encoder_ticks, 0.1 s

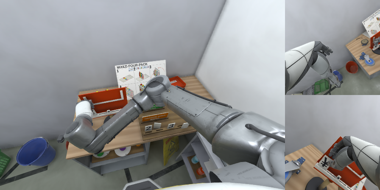R joints 72 4 -99 101 4 -101 110, 536 199 1081, 48 0 -88, 87 15 47, 15, tips 16 34 134, 25 65 135, 7 65 136, -11 65 131. L joints -4 83 50 126 92 -100 30, 419 530 1414, 0 0 -100, -100 0 0, 104, tips 9 10 133, 25 -112 135, 7 -113 135, -11 -113 131. Torso joints 911. Base. Head -12 48. Camera 132 -12 1608, 65 -14 -75, -21 -98 0
2864,2092,922,3193,2092,895,3299,15,16,34,134,25,65,135,7,65,136,-11,65,131,2000,2992,2622,3482,3091,909,2392,104,9,10,133,25,-112,135,7,-113,135,-11,-113,131,911,0,0,2048,1911,2595

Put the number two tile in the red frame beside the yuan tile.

2867,2087,931,3237,2098,846,3295,13,16,36,134,25,65,135,7,66,135,-11,65,131,2000,2992,2622,3482,3091,909,2391,104,9,10,133,25,-112,135,7,-113,135,-11,-113,131,911,0,0,2048,1912,2595
